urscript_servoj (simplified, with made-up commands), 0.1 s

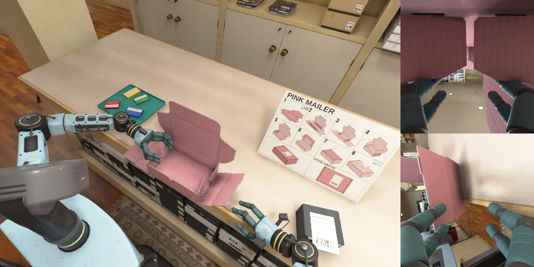R joints 60 99 -73 111 -22 62 -90, 396 -280 960, 19 89 -42, -13 -40 -91, 60, tips 18 -38 131, 19 38 131, -19 38 131, -19 -38 131. L joints 89 71 -102 111 -12 45 -3, 437 94 989, 4 -97 -23, 100 4 0, 65, tips 18 41 131, 19 -40 131, -19 -41 131, -19 41 131. Torso joints 617. Base. Camera 78 -310 1701, 55 36 -75, 56 -83 2
right: servoj([1.0461, 1.7296, -1.2758, 1.9375, -0.3773, 1.0790, -1.5763])
right: rq_move(118)
right: set_thumb([0.018, -0.038, 0.131])
right: set_index([0.019, 0.038, 0.131])
right: set_middle([-0.019, 0.038, 0.131])
right: set_ring([-0.019, -0.038, 0.131])
left: servoj([1.5537, 1.2307, -1.7721, 1.9445, -0.2083, 0.7886, -0.0603])
left: rq_move(108)
left: set_thumb([0.018, 0.041, 0.131])
left: set_index([0.019, -0.040, 0.131])
left: set_middle([-0.019, -0.041, 0.131])
left: set_ring([-0.019, 0.041, 0.131])
set_torso([0.617])
set_base([0.000, 0.000, 0.0000])

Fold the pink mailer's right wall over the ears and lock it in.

right: servoj([1.0612, 1.5972, -1.2287, 1.8040, -0.4618, 1.0300, -1.5905])
right: set_middle([-0.019, 0.039, 0.132])
left: servoj([1.5274, 1.2243, -1.7693, 1.9305, -0.1854, 0.7949, -0.1004])
left: rq_move(102)
left: set_thumb([0.018, 0.042, 0.131])
left: set_index([0.019, -0.041, 0.131])
set_base([0.000, 0.000, 0.0001])
